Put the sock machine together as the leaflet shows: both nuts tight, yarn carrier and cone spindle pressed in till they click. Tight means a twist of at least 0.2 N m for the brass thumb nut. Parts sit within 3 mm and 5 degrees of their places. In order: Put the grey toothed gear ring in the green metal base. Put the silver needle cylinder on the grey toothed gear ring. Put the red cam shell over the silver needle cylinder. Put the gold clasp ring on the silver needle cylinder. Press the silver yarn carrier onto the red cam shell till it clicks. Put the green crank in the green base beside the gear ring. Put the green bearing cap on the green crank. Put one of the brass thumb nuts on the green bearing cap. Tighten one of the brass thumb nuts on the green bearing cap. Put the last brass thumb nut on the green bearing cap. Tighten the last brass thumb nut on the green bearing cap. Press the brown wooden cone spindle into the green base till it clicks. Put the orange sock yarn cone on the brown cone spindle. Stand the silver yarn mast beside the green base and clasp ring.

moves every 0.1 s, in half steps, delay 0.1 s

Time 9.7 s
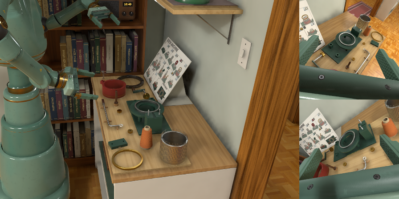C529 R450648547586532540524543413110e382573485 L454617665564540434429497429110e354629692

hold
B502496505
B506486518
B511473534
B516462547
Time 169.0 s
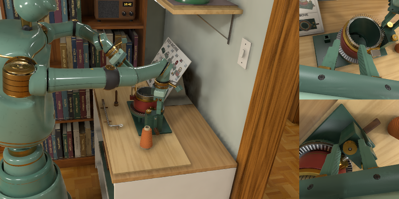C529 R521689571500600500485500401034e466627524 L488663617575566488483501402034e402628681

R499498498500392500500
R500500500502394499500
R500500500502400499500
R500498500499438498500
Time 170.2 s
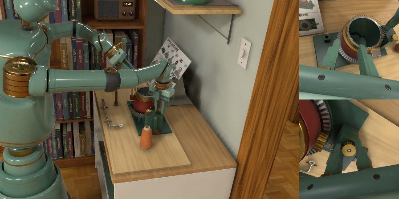C529 R521690570501600500581499442023e466629522 L488663617575565488483501402034e402628681

R497500499500508500500
R497500499500546500500
R497500499498584501500e498492505
R497500499498600501500
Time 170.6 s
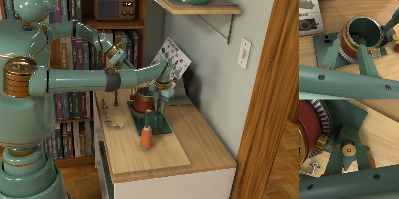C529 R521690570501600500572500430023e466629522 L488663617575566488483501402034e402628681

R497500499500606500500
R497500499500606500500
R497500499499606503500
R497500499499604503500
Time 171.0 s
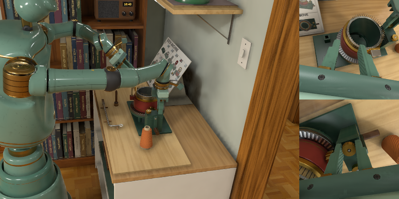C529 R521690570501600500501500400023e467628522 L488663617575566488483501402034e402628681

R497500499500604500500e502492499
R497500499500606500500
R497500499498604501500
R497500499498604501500
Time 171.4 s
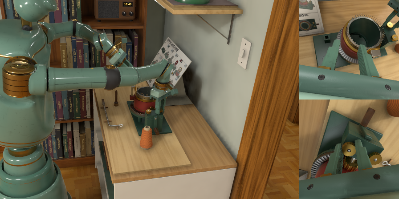C529 R521690570500600501436501423023e466627523 L488662617575565488483501402034e402628681

R497500499499604503500
R497500499501604502500
R497500499500604500500e506492495
R497500499499604503500
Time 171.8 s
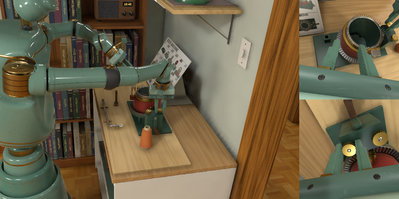C529 R521690570500600501400500503023e466627523 L488663617575565488483501402034e402628681

R497500499499604503500
R498500501500606500500
R498500501500604500500
R498500501501604502500
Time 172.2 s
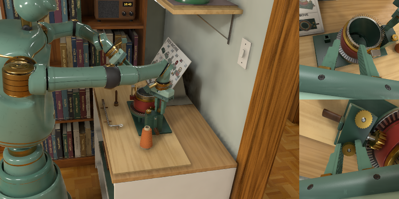C529 R521690570500600501433500574023e467626522 L488663617575565488483501402034e402628681

R500500500501602502500e502490499
R499500498501604502500
R499498498500604500500
R500498500500604500500
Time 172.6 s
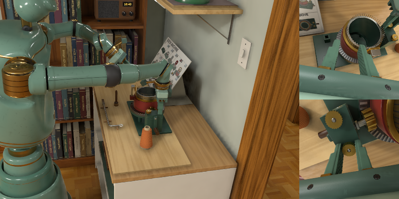C529 R521690570501600501506499600023e467624522 L487663617575566488483501402034e402628681

R500498500500604500500
R499498498500604500500
R499498498500604500500
R499498498501606502500
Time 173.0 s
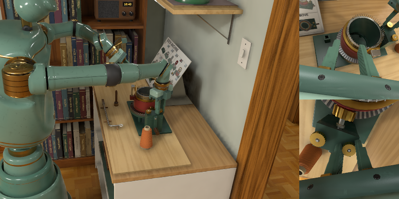C529 R521690570501600501576499565023e467623522 L488662617575565488483501402034e402628681

R499498498501598502500e497492512
R499498498498558501500
R499498498498520501500
hold
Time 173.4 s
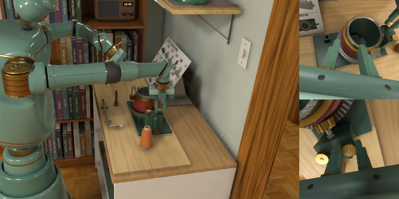C529 R521690570501600501600499505023e467622523 L488662617575565488483501402034e402628681

hold
R499498498500500500515
R499498498500500500511
hold
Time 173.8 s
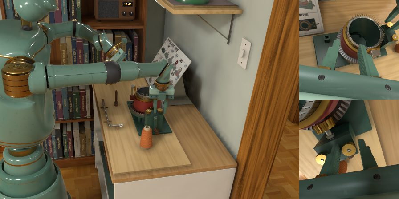C529 R521690570501600501600499503038e467622523 L488662617575565488483501402034e402628681

hold
R498500501500474500500
R498500501500432500500
R498498501500404500500
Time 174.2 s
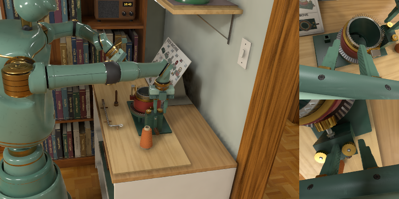C529 R521690570501600501598499519034e467622523 L488662617575565488483501402034e402628681

R500498500502394499500
R499500498502392499500
R497500499500394500500
R498498501499394498500
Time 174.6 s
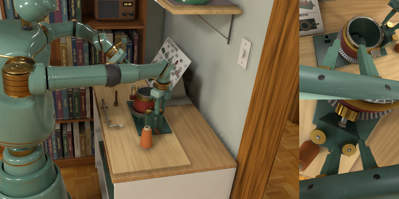C529 R521690570500600501555499584034e467624522 L488662617575565488483501402034e402628681

R498498501499392498500e502500499
R497500499500394500500
R500500500500394500500
R500498500502394499500
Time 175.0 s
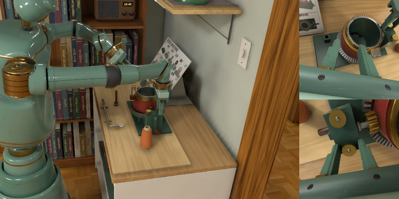C529 R521690570500600501475499597034e467625522 L488663617575566488483501402034e402628681

R497498499500394500500
R499500498500394500500
R498500501500394500500e496500506
R498500501502392499500
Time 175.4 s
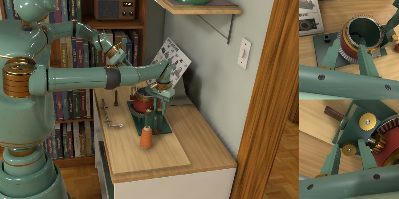C529 R521690570500600501412499548034e467626523 L488662617575565488483501402034e402628681

R500498500502394499500
R499498498499394498500
R499500498499394498500
R499500498500394500500
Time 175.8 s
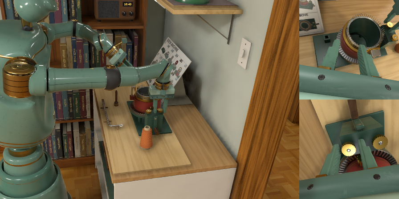C529 R521690570500600500405500469034e467627523 L488662617575565488483501402034e402628681

R500498500502392499500
R500498500502392499500e500496500
R500500500500394500500
R498498501501394497500
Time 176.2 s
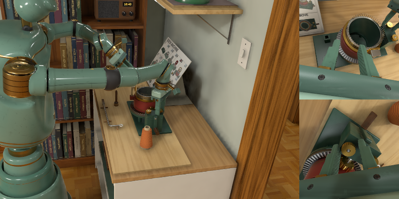C529 R521690570500600500458500409034e466627523 L488662617575565488483501402034e402628681

R498500501501394497500
R501500497500394500500
R500500500500394500500
R498498501502392499500
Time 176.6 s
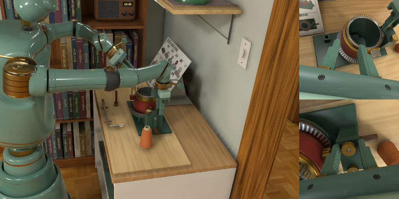C529 R521690570500600500538500407034e466628523 L488662617575566488483501402034e402628681

R500498500502394499500
R501500497500420500500e500496500
R498500501500460500500
R500498500500516500466
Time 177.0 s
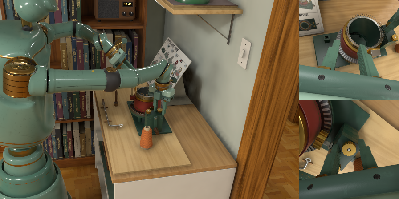C529 R521690570500600500587499451034e466629522 L488662617575565488483501402034e402628681

R500498500500568500500
R500498500500598500500
R498498501500606500500
R500498500500608500500
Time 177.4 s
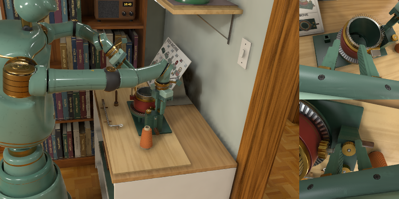C529 R521690570500600500550500413023e466629523 L488662617575565488483501402034e402628681

R499498498498606501500
R499498498498606501500e498492505
R499498498498608501500
R499498498498608501500
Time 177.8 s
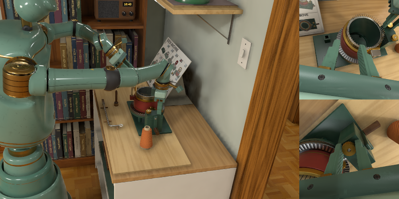C529 R521690570500600500471500404023e466628523 L488662617575565488483501402034e402628681

R499498498498608501500
R499498498498606501500
R499498498498606501500
R497498499498606501500e500490500
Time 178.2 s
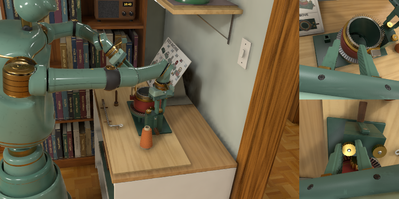C529 R521690570500600501410500456023e466628523 L488662617575565488483501402034e402628681

R497498499501606502500
R497498499501608502500
R497498499499608503500
R497498499499606503500
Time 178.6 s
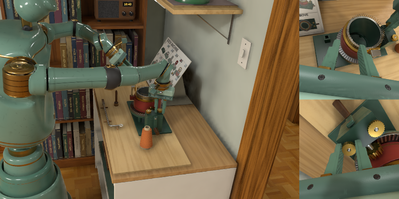C529 R521690570501600501404500526023e467626522 L488663617575565488483501402034e402628681

R497498499501606502500
R497498499501606502500e501490497
R497498499501606502500
R497498499501606502500
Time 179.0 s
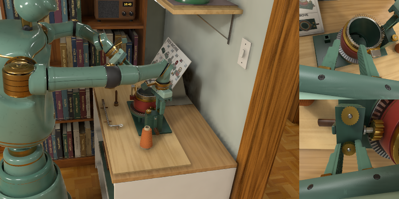C529 R521690570501600501463499593023e467625522 L488662617575565488483501402034e402628681

R497498499501608502500
R497498499501606502500
R497498499501606502500
R497498499498606501500e497490503
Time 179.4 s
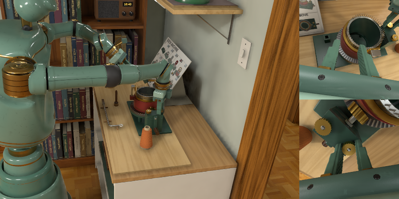C529 R521690570501600501542499591023e467624522 L488663617575566488483501402034e402628681

R497498499498608501500
R498498501500606500500
R498498501500606500500
R498498501501580502500
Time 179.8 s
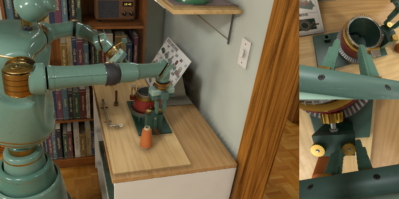C529 R521690570501600500595499531023e467623522 L488662617575566488483501402034e402628681

R498498501501540502500
hold
R498498501500500500500
hold
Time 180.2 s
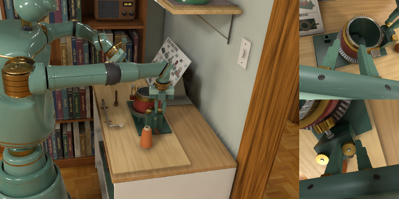C529 R521690570501600500600499503023e467623523 L488662617575565488483501402034e402628681

hold
hold
R498498501500500500515
R498498501500500500511
hold
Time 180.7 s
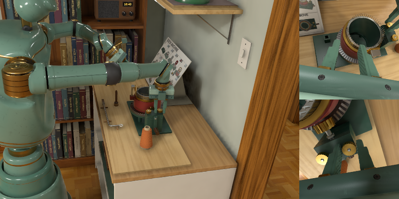C529 R521690570501600500600499503039e467623523 L488662617575565488483501402034e402628681

hold
R500498500500486500500
R500498500500444500500
R499500498500408500500e498498496
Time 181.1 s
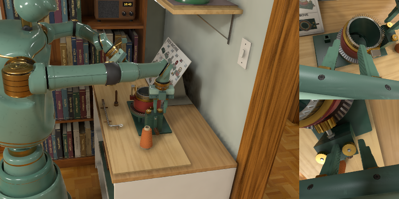C529 R521690570501600500599499514034e467623523 L488662617575565488483501402034e402628681

R499500498502394499500
R499498498502394499500
R499500498500394500500
R498500501499392498500
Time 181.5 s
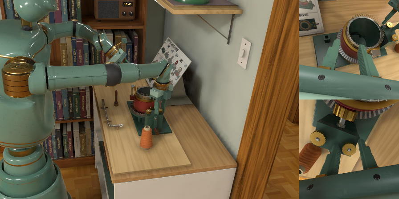C529 R521690570501600501559499581034e467623522 L488662617575565488483501402034e402628681

R498498501499394498500
R499498498500392500500
R500500500500394500500e497502503
R498500501500394500500
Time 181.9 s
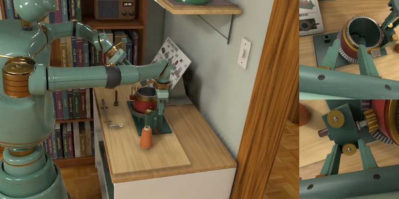C529 R521690570500600501481499598034e467625522 L488663617575566488483501402034e402628681

R498498501500394500500
R497500499502394499500
R499500498502392499500
R499498498500394500500
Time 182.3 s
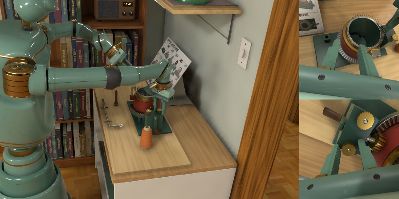C529 R521690570500600501415499553034e467626522 L488662617575565488483501402034e402628681

R500498500499392498500e495500509
R498500501501392497500
R497498499502394499500
R499500498500408500500
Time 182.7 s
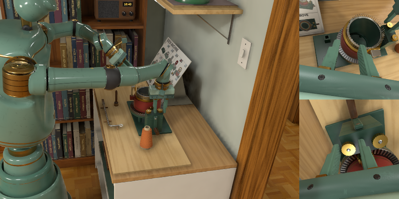C529 R521690570500600501404500474034e466627522 L488662617575565488483501402034e402628681

R500500500500448500500
R501498502500498500466
R500498500500552500500
R499498498500592500500
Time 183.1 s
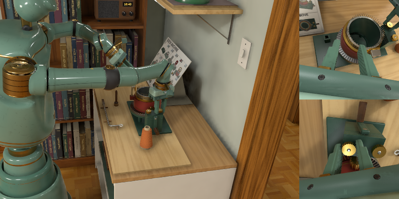C529 R521690570499600501412500452024e466627524 L488663617575565488483501402034e402628681

R497498499498604501500e505490496
R497498499498604501500
R497498499498604501500
R497498499500606500500
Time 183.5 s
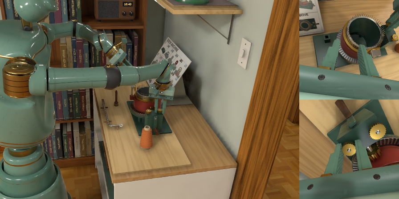C529 R521690570500600501404500528023e467626523 L488663617575566488483501402034e402628681

R497498499500606500500
R497498499501606502500
R497498499501606502500
R497498499499606503500e497490508
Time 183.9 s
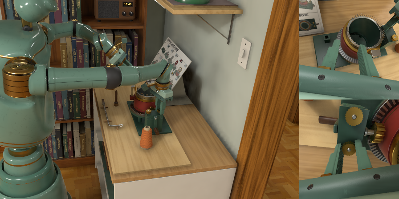C529 R521690570501600501454499589023e467626521 L488663617575565488483501402034e402628681

R497498499501606502500
R497498499500606500500
R497498499501606502500
R500498500501594502500
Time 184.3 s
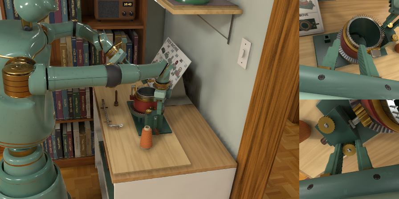C529 R521690570501600501521499598024e467624521 L488663617575566488483501402034e402628681

R502498499500554500500
hold
hold
hold
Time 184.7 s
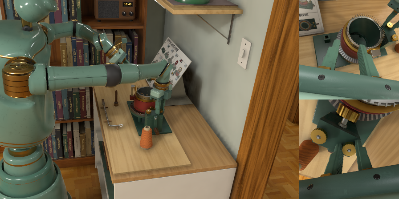C529 R521690570501600501560499580023e467624522 L488662617575565488483501402034e402628681

R499498498500502500500
R499498498500512500500
R499498498500542500500
R499498498500570500500
R499498498500580500500
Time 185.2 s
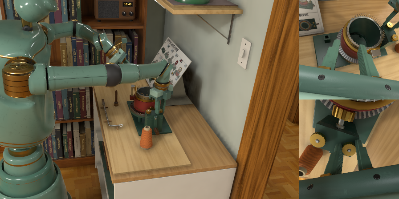C529 R521690570501600501576499566024e467624522 L488663617575565488483501402034e402628681

R499498498500582500500e498492510
R498498501498580501500
R498498501500572500500
R500498500500540500500
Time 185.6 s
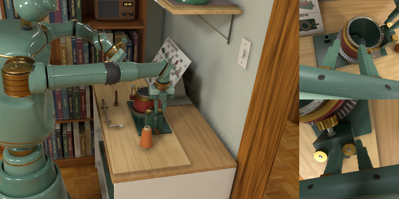C529 R521690570501600500599499511025e466623524 L488662617575565488483501402034e402628681

R499498498500512500500
hold
hold
R500498500500500500514 L497510493500496500465
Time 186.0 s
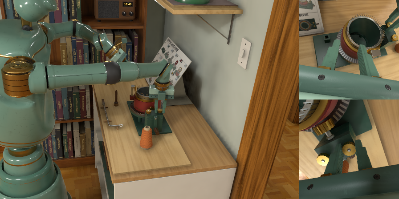C529 R521690570501600500600499500023e466622523 L488663617575566488483501402034e402628681

R500500500500500500512 L494526487500494500500
L491550476501490502500
L488568468501486502500
R498498501 L485574463501486502500
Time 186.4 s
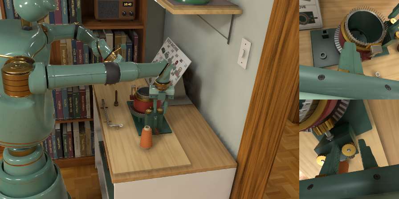C529 R521690570501600500600499500036e466623524 L486671613575566492489501401000e405632679

L484570465501486502500
R498490501 L488554475499488503500
R499478498502496499500 L493534484501492502500
R496462491502470499500 L496516491
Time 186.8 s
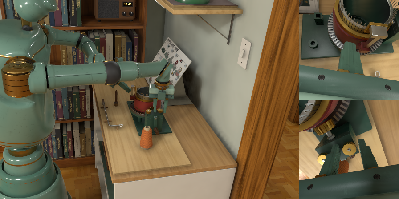C529 R521689570501600500600499500035e466622524 L484684607574567499497501400000e411642672

R492454482504442498500
R483468464506424495500e528454408
R474490444507416492500
R468498429508408488500
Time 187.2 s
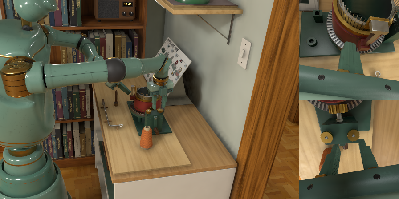C529 R518682565503600504589495545035e471614511 L483686606574567500499502400000e412644671

R465498424509400485500
R461500419507394481500
R460502417505392478500
R461498414503392472500
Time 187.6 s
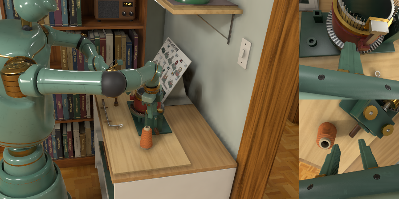C529 R510682548510598515532483593035e473612481 L484686606574567500499502400000e412644671

R461496414499394470500
R462488416496396467500e452512390
R463478420493398466500
R466462425491400462500
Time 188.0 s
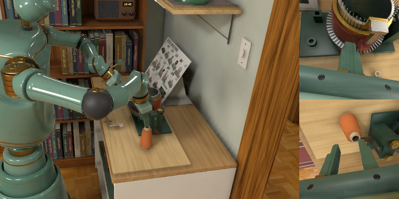C529 R503680532518596524460485590035e464616454 L484686606574567500498502400000e412644671

R470448430487400457500
R474438437484402455500
R478428446481404454500
R479422450478404451500
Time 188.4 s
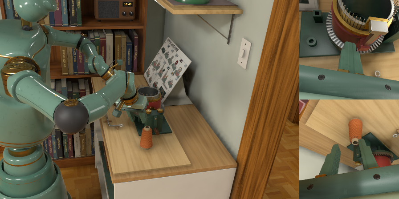C529 R496669517527591532408514537035e450616434 L484686606574567500499502400000e412644671

R480422452474406448500
R484422459472412444500
R492428473473422442500
R508456503470428439500
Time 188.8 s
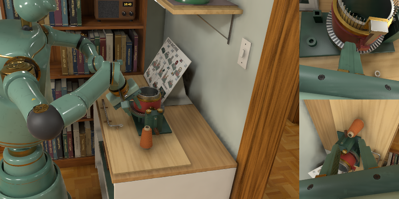C529 R492650506540583539427555460035e436615424 L483686606574567500499502400000e412644671

R526502543465430437500
R536536569458430438500e553510533
R537546576450428439500e563512542
R534546570443428438500e563518546
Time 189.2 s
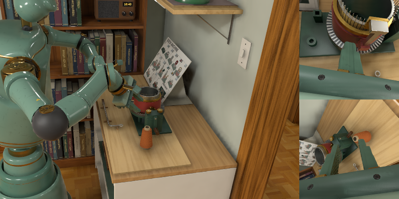C529 R498652516555572542489555417035e438616425 L484686606574567500499502400000e412644671

R531544563441428439500
R524536553448440449500
R517524536461458463500
R509514520477476478500
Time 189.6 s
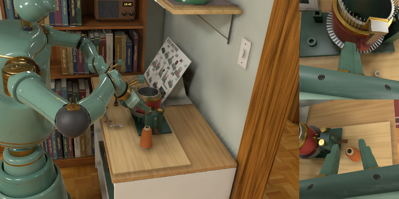C529 R504660529563565542547510413035e450620435 L484686606574567500499502400000e412644671

R502506505491490491500
hold
hold
hold
